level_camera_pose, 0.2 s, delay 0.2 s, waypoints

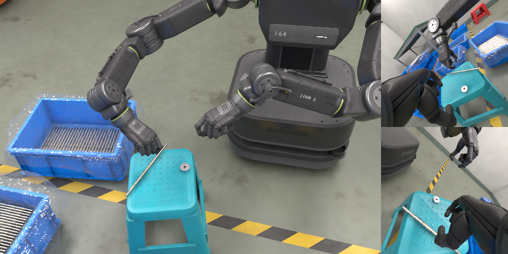R -159 739 694, 0 100 1, 88 0 -47, 12, tips 14 22 91, 14 57 92, 5 36 63, -9 34 55, -18 33 50. L 23 674 680, -17 98 -5, 95 17 26, 28, tips 13 -11 90, 13 -68 92, 5 -36 63, -8 -34 56, -18 -33 50. Camera 1061, -4 68 73, 100 5 0
R460685424500600501588500453012t500500500i500500500m500500500r500500500l500500500 L506668420483598495595517526028t500500500i500500500m500500500r500500500l500500500

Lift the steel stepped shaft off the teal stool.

R460692424500600501588500453013r500499500 L506676420484599495595517528029t500501501l500500501
